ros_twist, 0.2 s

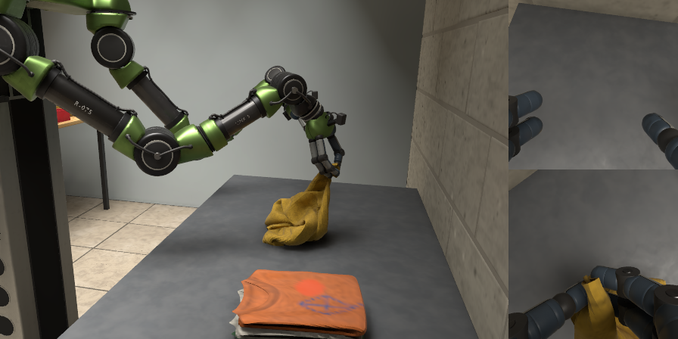R 756 50 990, 36 -22 -91, -56 -83 -2, 0, tips 0 -7 142, 12 7 144, -12 8 145. L 697 360 1013, 64 0 -77, 0 -100 0, 80, tips 0 49 145, 12 -48 146, -12 -48 146. Base. Camera 771 -998 1268, -20 95 -26, 98 21 1

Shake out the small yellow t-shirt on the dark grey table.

right_twist: {linear: {x: -0.029, y: -0.001, z: 0.167}, angular: {x: -0.18, y: -0.30, z: 0.20}}
right_gripper: {position: 0.000}
right_thumb: {thumb_x: 0.000, thumb_y: 0.000, thumb_z: 0.000}
right_index: {index_x: 0.000, index_y: 0.000, index_z: 0.000}
right_middle: {middle_x: 0.000, middle_y: 0.000, middle_z: 0.000}
left_twist: {linear: {x: 0.000, y: 0.000, z: 0.000}, angular: {x: 0.00, y: 0.00, z: 0.00}}
left_gripper: {position: 0.080}
left_thumb: {thumb_x: 0.000, thumb_y: 0.000, thumb_z: 0.000}
left_index: {index_x: 0.000, index_y: 0.000, index_z: 0.000}
left_middle: {middle_x: 0.000, middle_y: 0.000, middle_z: 0.000}
cmd_vel: {linear: {x: 0.000, y: 0.000}, angular: {z: 0.00}}
